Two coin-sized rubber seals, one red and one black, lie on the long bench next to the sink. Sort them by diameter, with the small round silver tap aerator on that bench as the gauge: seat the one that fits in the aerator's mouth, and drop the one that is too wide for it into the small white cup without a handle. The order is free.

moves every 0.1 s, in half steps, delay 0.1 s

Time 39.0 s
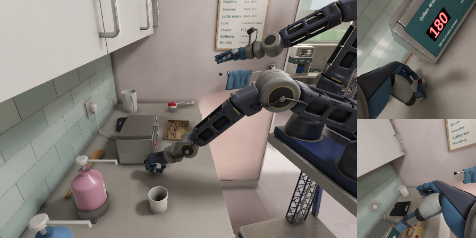C525 R547536483407536489491509599081t513490603i518589604m503590605r489590602e663487434 L475635410476597505595524479008t514475591i515446592m505464562r492466555e570543387

L495496505
hold
hold
L502498500
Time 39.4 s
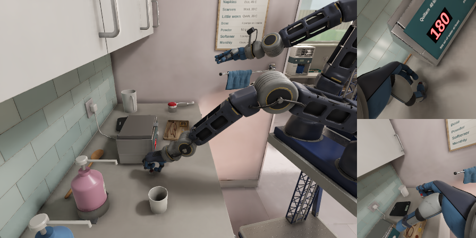C525 R547536483407536489491509599081t513490603i518589604m503590605r489590602e663487434 L473635411476597505595524479008t514475591i515446592m505464562r492466555e570544388

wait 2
L500498500
L498500500
L498500500
L500498500
L500498500
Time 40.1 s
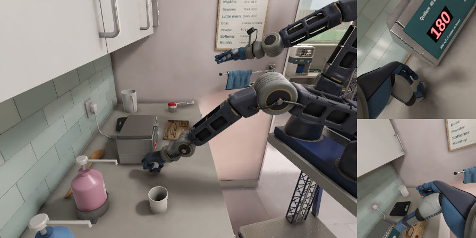C525 R547536483407536489491509599081t513490603i518589604m503590605r489590602e663487434 L472635411476597505595524479008t514475591i515446592m505464562r492466555e569545388

L500498502
hold
hold
hold
L504496499
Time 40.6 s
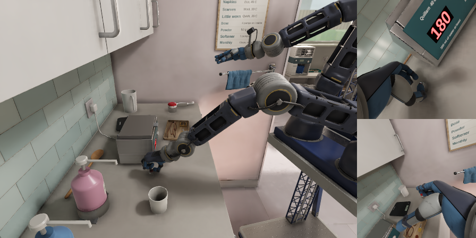C525 R547536483407536489491509599081t513490603i518589604m503590605r489590602e663487434 L472635411476597505595524479008t514475591i515446592m505464562r492466555e569545388

L504494499
L502490499
L500488498
L496490499
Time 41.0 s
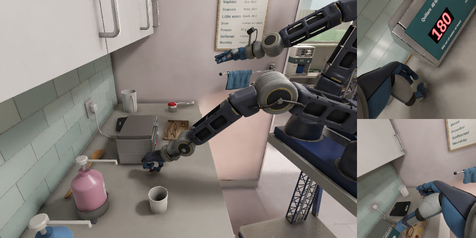C525 R547536483407536489491509599081t513490603i518589604m503590605r489590602e663487434 L472634411476597505595524479008t514475591i515446592m505464562r492466555e569544388

L494496499
L496502499
L500504498
L502506499
